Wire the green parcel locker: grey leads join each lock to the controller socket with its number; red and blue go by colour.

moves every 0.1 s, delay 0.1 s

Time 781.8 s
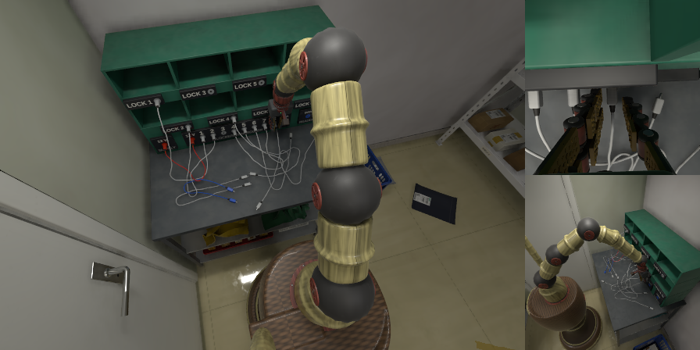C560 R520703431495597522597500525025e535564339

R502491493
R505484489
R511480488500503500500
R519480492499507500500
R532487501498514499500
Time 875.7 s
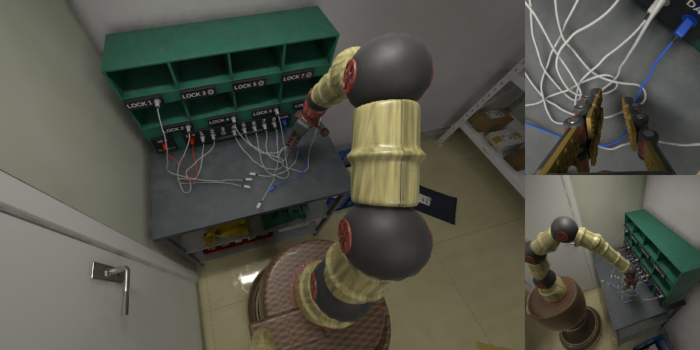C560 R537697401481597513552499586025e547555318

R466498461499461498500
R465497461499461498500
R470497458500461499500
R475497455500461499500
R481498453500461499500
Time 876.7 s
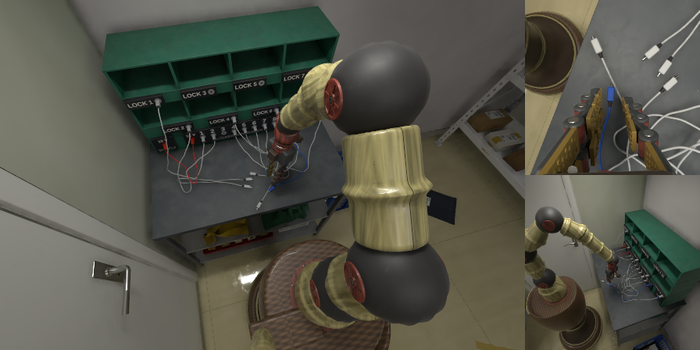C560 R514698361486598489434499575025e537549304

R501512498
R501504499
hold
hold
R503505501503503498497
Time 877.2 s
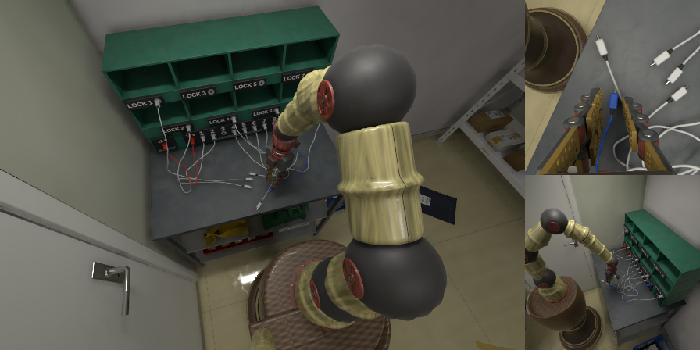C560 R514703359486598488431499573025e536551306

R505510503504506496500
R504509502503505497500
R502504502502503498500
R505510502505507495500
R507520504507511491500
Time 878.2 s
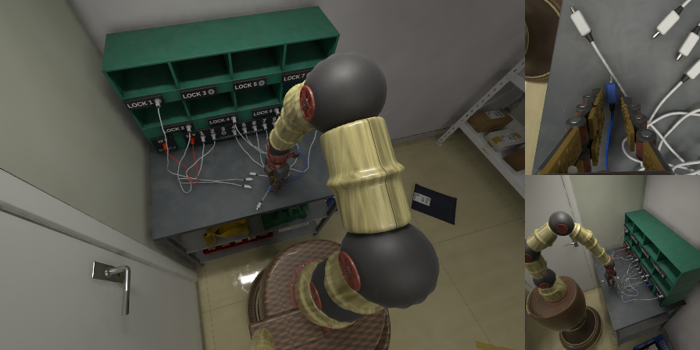C560 R517718362499600500445499584022e531558312

R501501498500500500500
hold
hold
R501499500
hold
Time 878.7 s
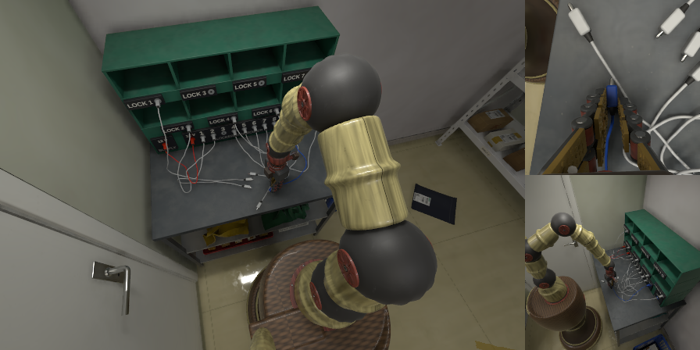C560 R517719362499600501445499584013e531558312

hold
hold
hold
R501497499
R501492499
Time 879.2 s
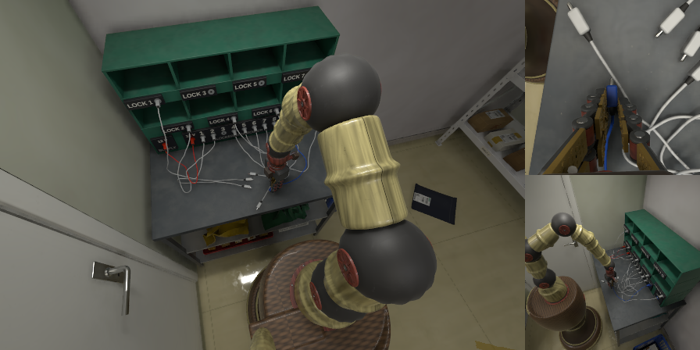C560 R517719362499600500445499584012e531559313

R501485499
R501480499
R501481499
R501487500
hold
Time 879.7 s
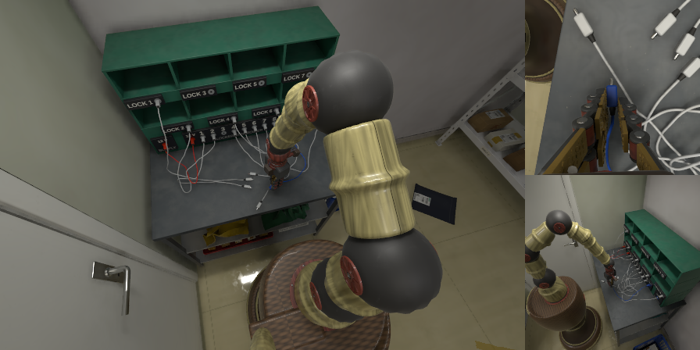C560 R517713362499600501445499584012e532554308

hold
hold
R507493500500504501500
R515486500500510502500
R528475502500518504500
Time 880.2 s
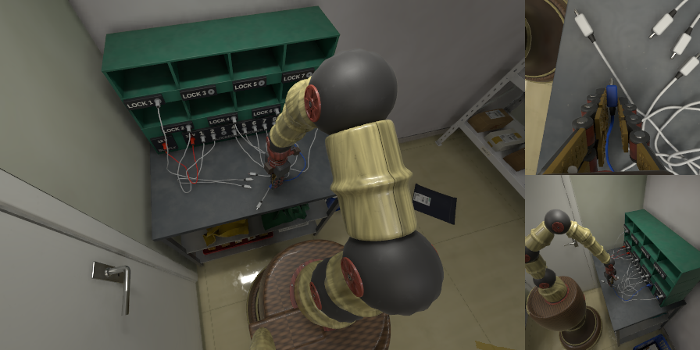C560 R519710362498600500448499586012e535552306

R539467505500525506500
R547465513500531507500
R552469519500534507500
R553477528501534506500
R552484535502534505500
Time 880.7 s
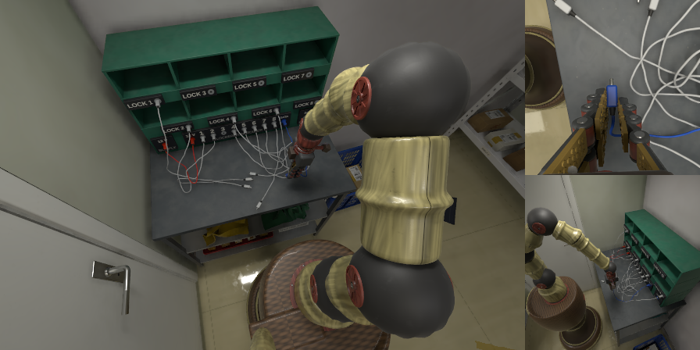C560 R540695368487599505496494600012e548546299

R546489543503535505500
R537491551504536505500
R523493558506536505500
R510495562507535504500
R499497565507535503500
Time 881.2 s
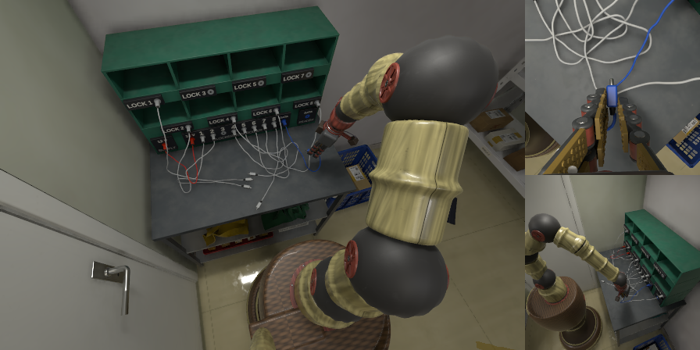C560 R558691393484597520556492583012e555550308

R494501565507534502500
R496510561508533501500
R499520555508531500500
R502523545507526500500
R504520535506519500500
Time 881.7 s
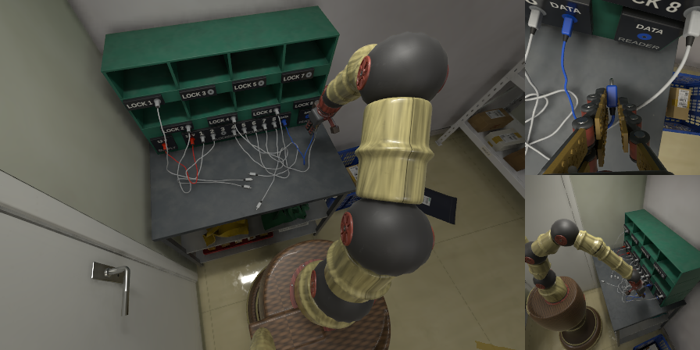C560 R559695421496594535590488542012e553557322

R505515525504510500500
R505511519
R505509515501501499500
R505508512
R503505507
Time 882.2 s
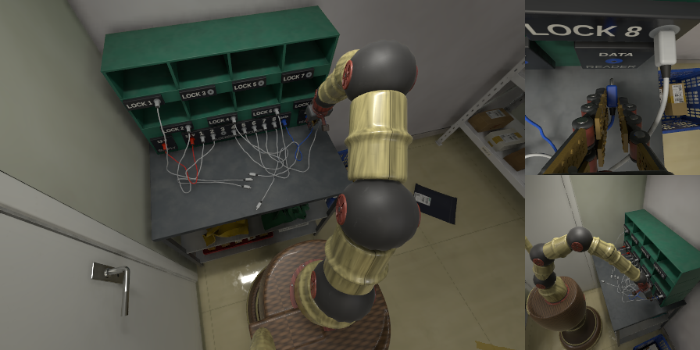C560 R562703435503592540596486524012e553566332

hold
hold
hold
hold
hold
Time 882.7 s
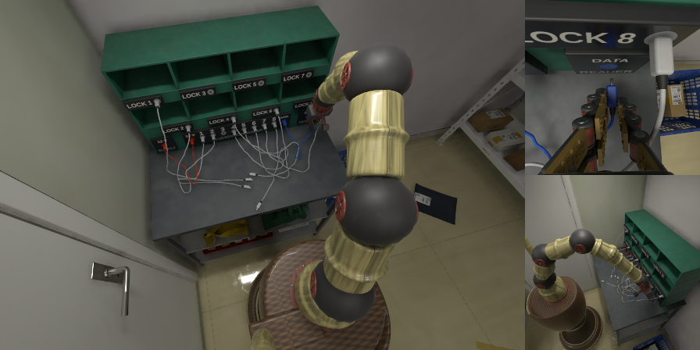C560 R563705437504592540596486524012e553568334

hold
R499498499
hold
R499498499
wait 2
R499498500
R498498502500499500500
R497498503
R497497504500499500500
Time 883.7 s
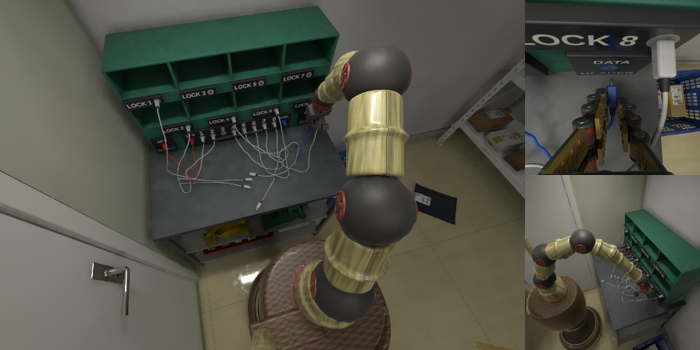C560 R562705437503592540596486525012e553568335

R497497505500499500500
R498497505
R498498505
R498498504
R498497504
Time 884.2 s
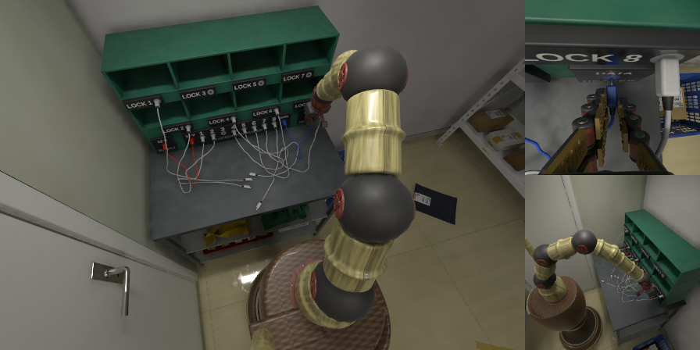C560 R561705440503592539596486526012e552570336

R498497506
R497496507
R497496508
R497495508
R497495508
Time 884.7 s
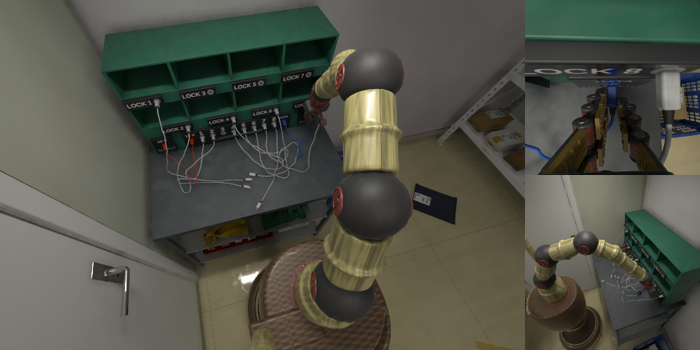C560 R560705442503592538596486526012e552571338

R496495510
R496494512
R495494515
R499499500500500500500
hold
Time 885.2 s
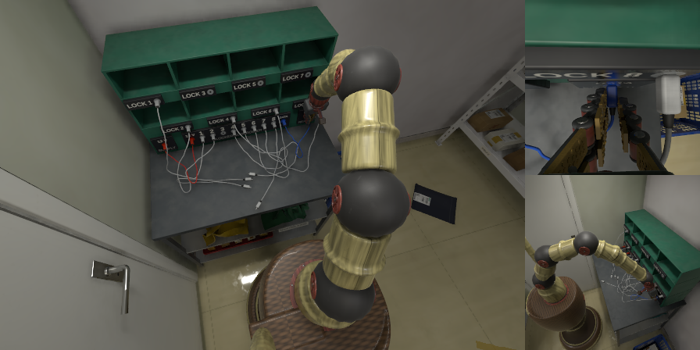C560 R560705444503593537596486526012e551572341

hold
hold
hold
hold
R499499499
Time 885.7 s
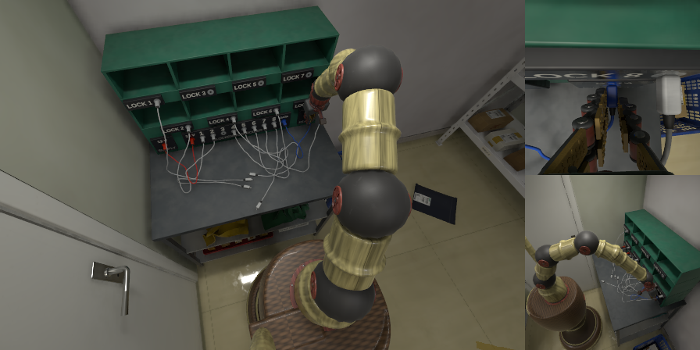C560 R560705443503593537596486526012e552571339

R499499497
hold
hold
hold
R499499497500500500513
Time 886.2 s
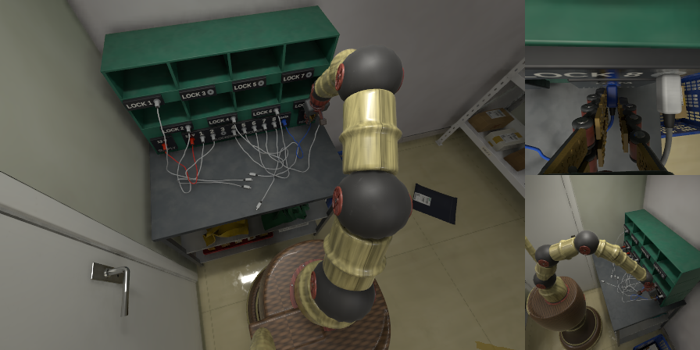C560 R561705442503593538596486526012e552571337

hold
hold
hold
hold
R500498498
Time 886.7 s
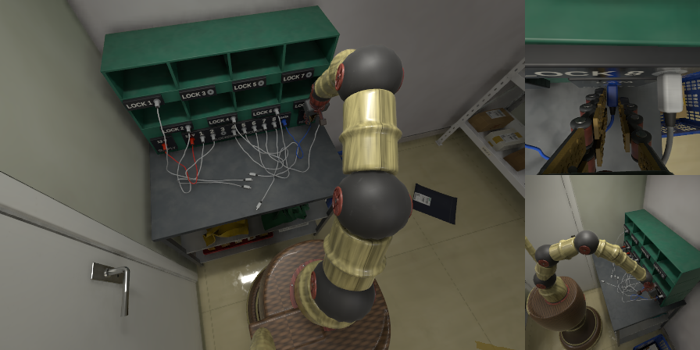C560 R561705442504593537596486526017e552571337

R500497498
R500492495
R500485490
R499477482500498500500
R497472475500496500500
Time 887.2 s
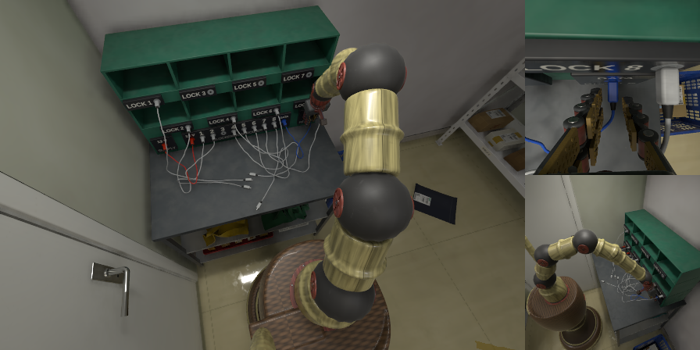C560 R561703440503593537596486526025e552568335

R492471463498491501500
R487473453497485501500
R481479446496480501500
R475485443495479501500
R469493443495479501500
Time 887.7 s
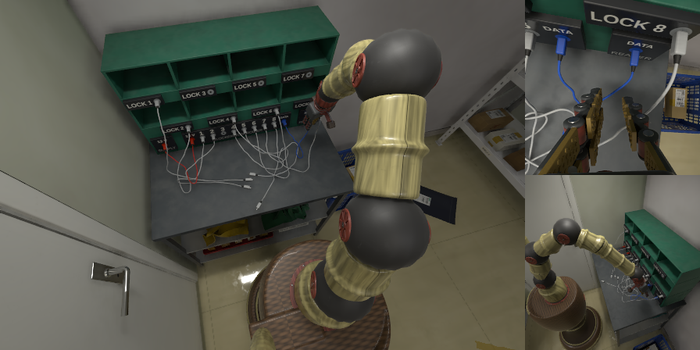C560 R556690421496594535589487544025e551554319

R464498446495479501500
R460503448495478500500
R456504453495478500500
R450505459495478500500
R445506467495478500500
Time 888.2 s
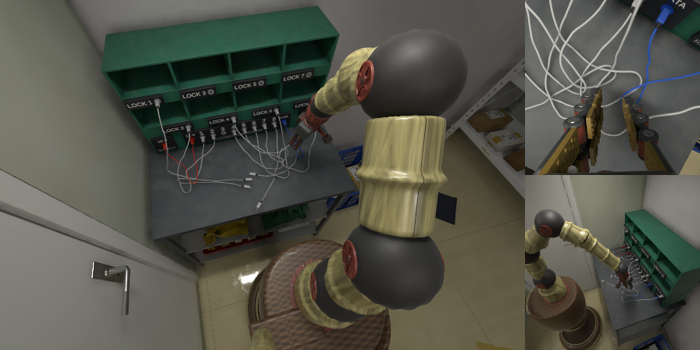C560 R535690393484596523564492577025e545547305

R441507475495478499500
R439508480496479499500
R438508483496479499500
R441509484496480499500
R451511488497483499500
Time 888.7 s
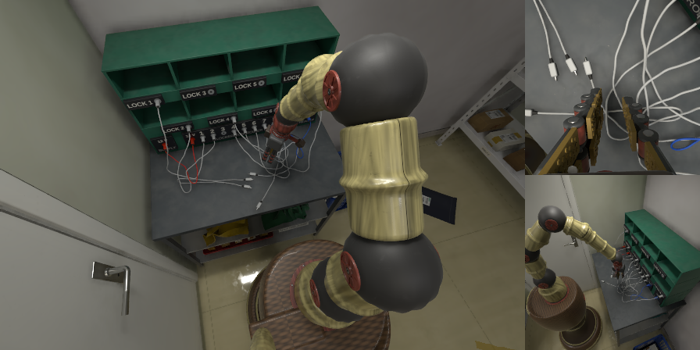C560 R508694382481598511534496594025e536549306

R464516490498487500500
R480518494499493501500
R493517497
R500510499
hold
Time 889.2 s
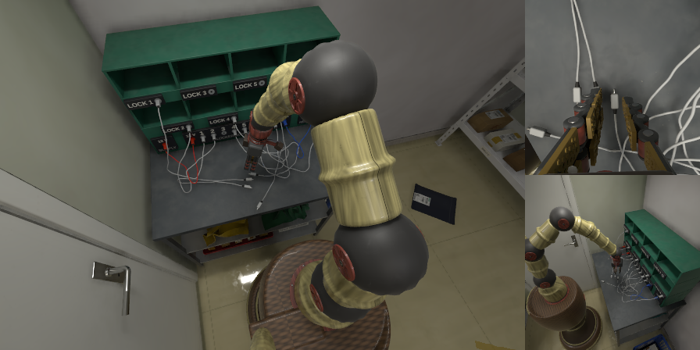C560 R492703378482598504516499599025e527555312

hold
hold
hold
hold
R502498500
R503498500
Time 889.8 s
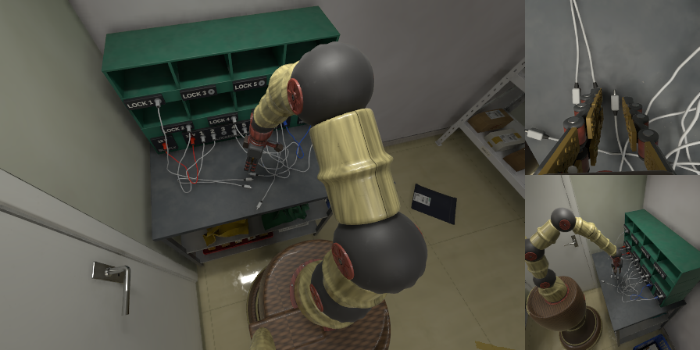C560 R492703378481598504516499599025e527555312

hold
hold
hold
R504504500500500500495
R508511500
R512520500
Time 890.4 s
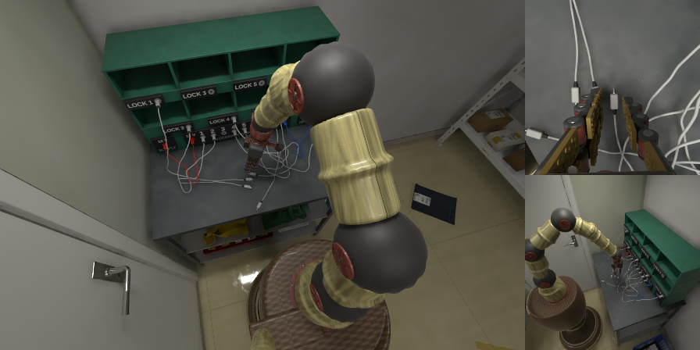C560 R493704379481598504516499599025e527555313

R513524499
R511522498
R507515499
R504512499
R502511499
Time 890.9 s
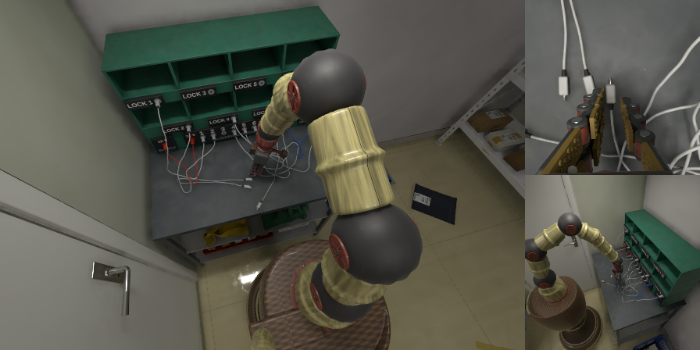C560 R498715378481598503516500599020e528562319

R501510500
R501509499500501500480
hold
R501501499
hold
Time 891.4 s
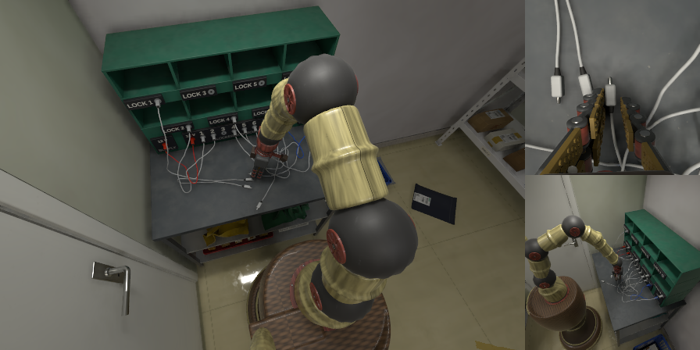C560 R498720378481598503517500599020e527564321

hold
hold
hold
hold
hold
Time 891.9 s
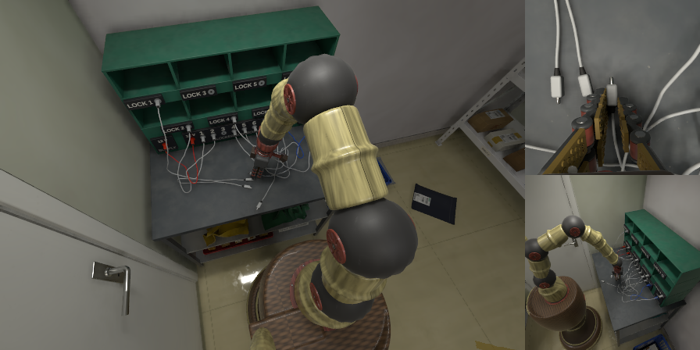C560 R498720379481598504517500598012e527564321

hold
R501497499
R501490499
R502480500
R504467503500505500500
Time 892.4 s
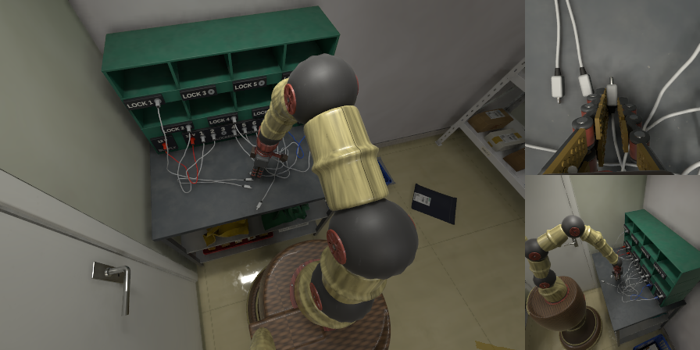C560 R498719378481598504517500598012e527563320

R507456507500511500500
R510444512500519500500
R513438515500524501500
R515435519500527501500
R516436522500527501500
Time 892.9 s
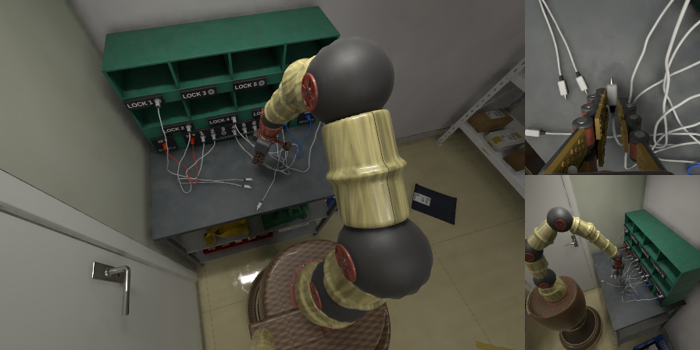C560 R502693384482598510544499590012e534548306

R515437525500527500500
R515438528500528500500
R513440533500528500500
R509443537501528500500
R504449543501528500500
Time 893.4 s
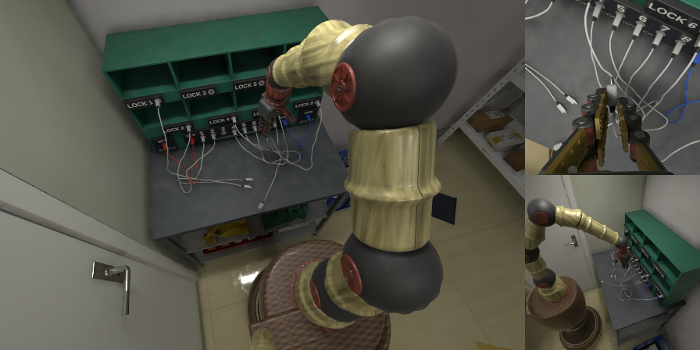C560 R508665396487598517578500562012e537540298

R499455547501526500500
R496468543501520500500
R495479536501514500500
R496489526501507501500
R497494518
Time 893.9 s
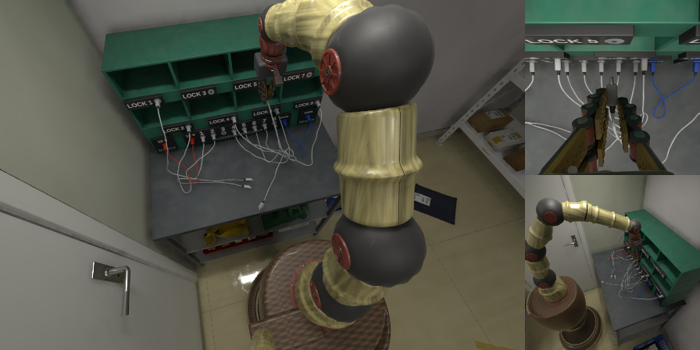C560 R508645417494598521596500527012e535542306

R499497510
R501498503501500500500
hold
hold
hold
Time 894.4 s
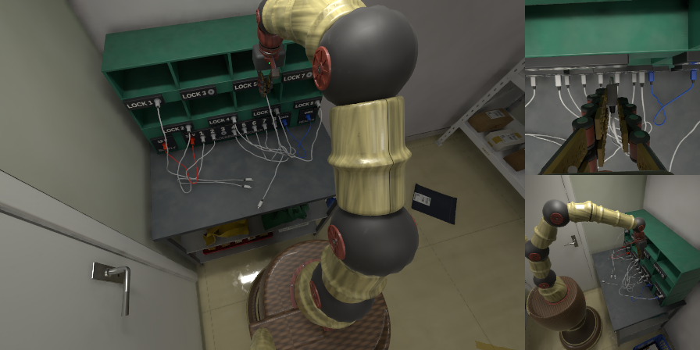C560 R507644423494597522597500525012e534544310

hold
R500498501
R500498502
R500498504
R500499505
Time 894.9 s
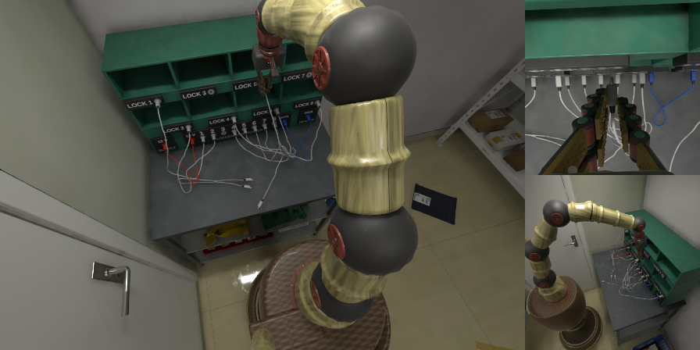C560 R507644423494597522597500525012e533544310

R499499505
R499499504
R499497505
R500497505
R500497506
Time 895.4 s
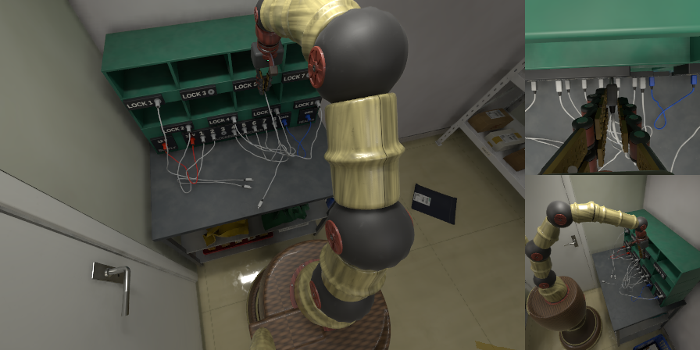C560 R506644426494597522597500525012e533546313

R499497506
R499497507
R498496508
R498496508
R498496510
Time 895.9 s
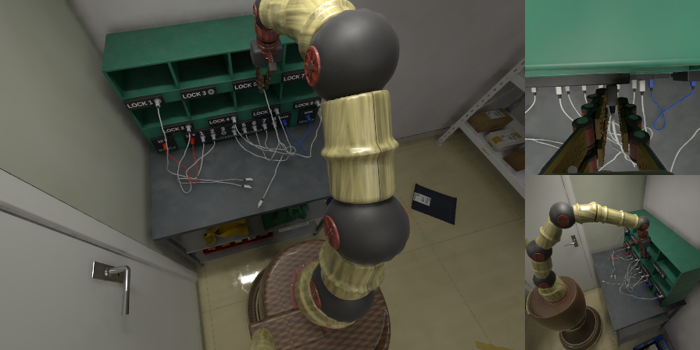C560 R505644429495598520597500525012e532548318

R497496512
R497496514
R500500501500500500500
hold
hold
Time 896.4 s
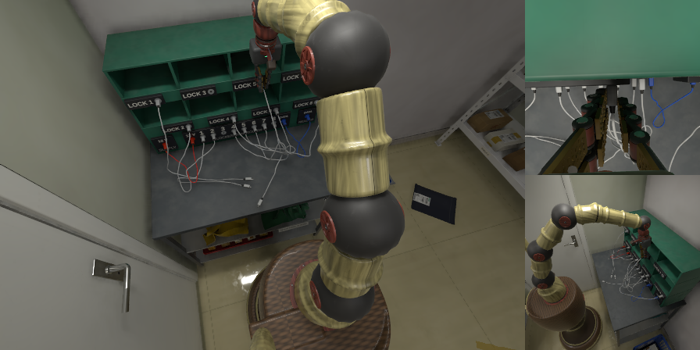C560 R505644430495598518597500526012e531548319

hold
hold
hold
R501500499
R501500498
R501500497
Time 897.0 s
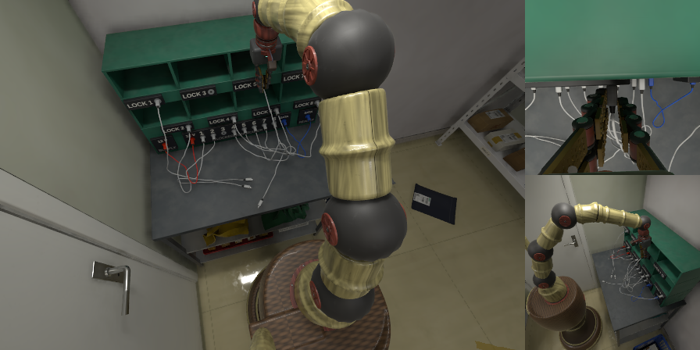C560 R505644429495598519597500526012e532548318

hold
hold
R501499497500500500513
hold
hold
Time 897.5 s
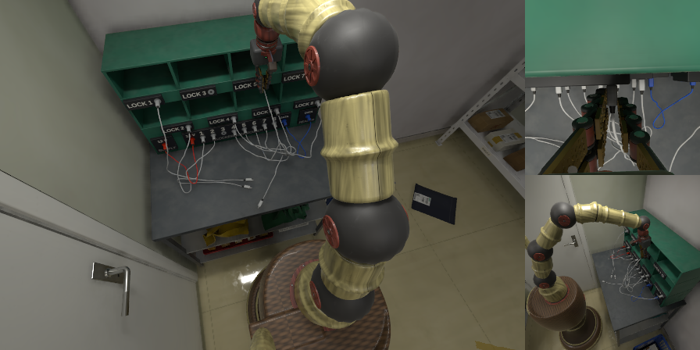C560 R505644428495598520597499525012e532547316

hold
hold
hold
hold
hold
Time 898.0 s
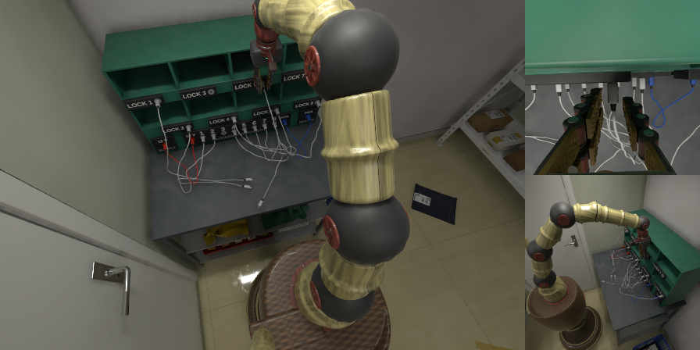C560 R505644427495598520597499525025e532547316

R502496497
R503489492
R503483486500499500500
R502481480500496500500
R497485472499488500500
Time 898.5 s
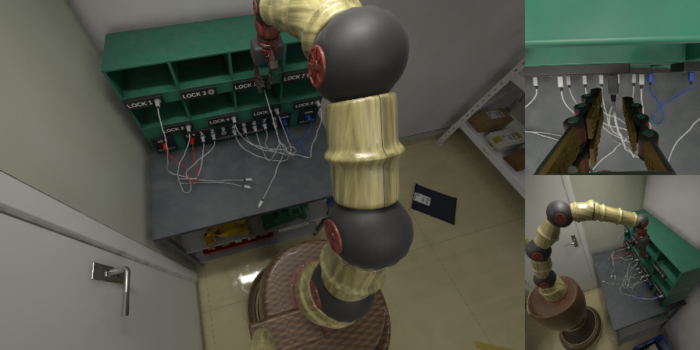C560 R506639423495598519596499528025e533544310

R490492465499478501500
R487501459500470501500
R488510456500465500500
R493520456499463500500
R498529458499462500500
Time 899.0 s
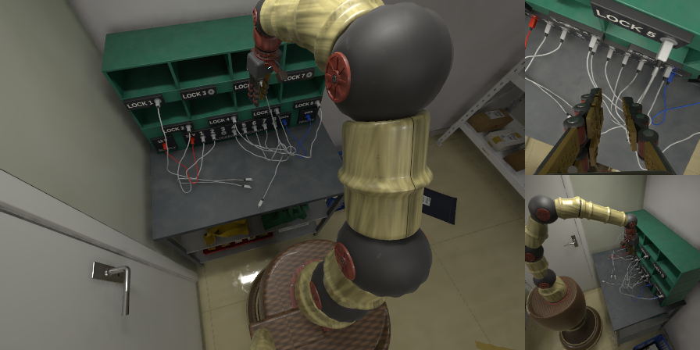C560 R500642403486598514569499572025e535538298

R502534459499462501500
R502535459499462501500
R502534459499462500500
R502534458500462500500
R502534458500462500500
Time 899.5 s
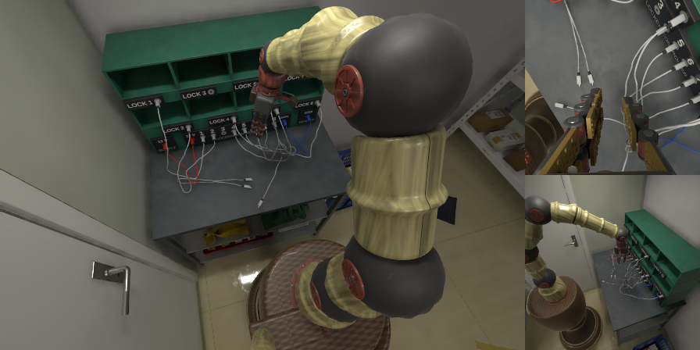C560 R500659384481598503516500599025e536538294

R503534458500462500500
R503535459499462500500
R503535459499462500500
R502535459500462500500
R502534459500462501500
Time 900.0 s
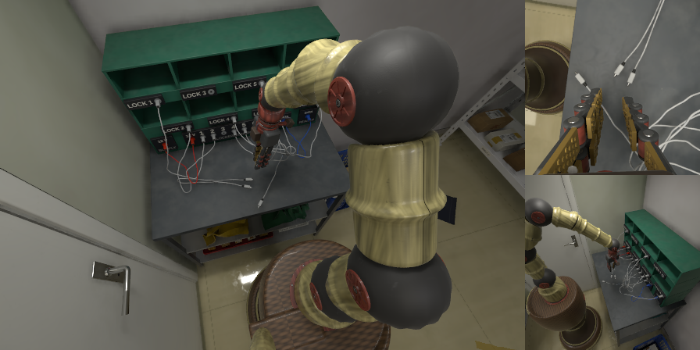C560 R501678363484598491451500587025e535541294

R503533459500463501500
R503533461500464501500
R503530468500470500500
R502527477500479500500
R502523487500488500500
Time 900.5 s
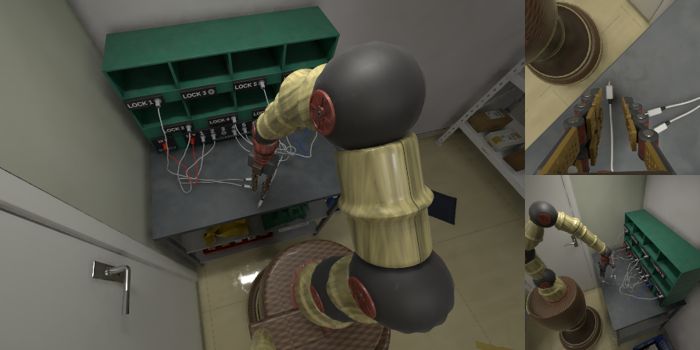C560 R501695345492598483410500543025e531545296

R502520494
R501514498
R501506499
hold
hold
